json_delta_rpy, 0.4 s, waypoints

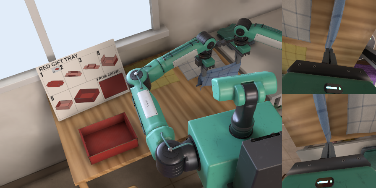R 614 -280 885, 0 0 -100, 99 17 0, 2. L 580 -80 886, 0 0 -100, -98 -18 0, 2. Base. Camera -546 412 2040, 68 -10 -72, -24 -97 -9

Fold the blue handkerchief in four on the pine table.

{"right": {"position": {"x": -25.2, "y": -4.1, "z": -28.6}, "rotation": {"roll": 0.0, "pitch": 0.0, "yaw": -0.5}, "grip": 0.00}, "left": {"position": {"x": -25.2, "y": -4.7, "z": -30.0}, "rotation": {"roll": 0.0, "pitch": 0.1, "yaw": 0.0}, "grip": 0.01}}
